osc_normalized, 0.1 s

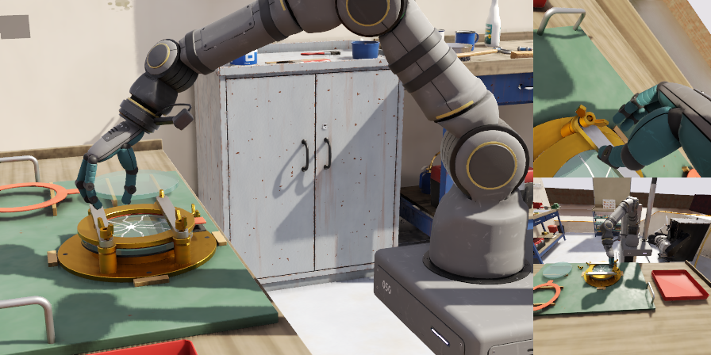R 550 -212 126, 0 -1 -100, 99 12 0, 30, tips 13 18 105, 18 60 105, 4 61 105. Base. Camera 636 885 476, -27 -92 -29, -96 29 -1

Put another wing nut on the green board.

[0.014, 0.027, 0.000, -0.001, 0.000, 0.014, 0.25, 0.000, 0.000, 0.000, 0.000, 0.000, 0.000, 0.000, 0.000, 0.000, 0.000, 0.000, 0.000]
